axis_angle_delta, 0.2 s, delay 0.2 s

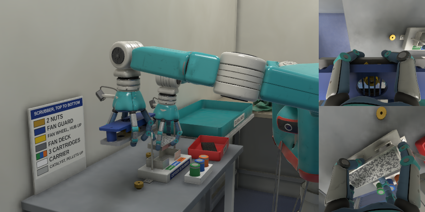R 518 8 901, 9 0 -100, -98 17 -8, 46, tips 0 -30 122, 76 0 121, 0 30 122, -76 0 121. L 590 260 983, 0 0 -100, 38 -92 0, 61, tips 0 37 122, 31 0 121, 0 -37 121, -36 0 121. Base. Camera 446 1161 1251, 7 -98 -20, -100 -7 -1

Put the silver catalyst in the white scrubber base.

right position: 0.0 0.0 -1.5; rotation: -0.09 -0.93 -0.35 0.3; gripper: 3.2; thumb: 0.0 2.7 -1.4; index: 0.0 0.0 0.0; middle: 0.0 -3.7 -2.1; ring: 0.0 0.0 0.0
left position: 0.0 0.0 0.1; rotation: -0.92 -0.34 -0.19 0.1; gripper: 4.5; thumb: 0.0 -1.5 -0.4; index: -1.5 0.8 -0.4; middle: -0.4 1.4 -0.3; ring: 1.9 0.9 -0.5
base: 0.0 0.0 0.0
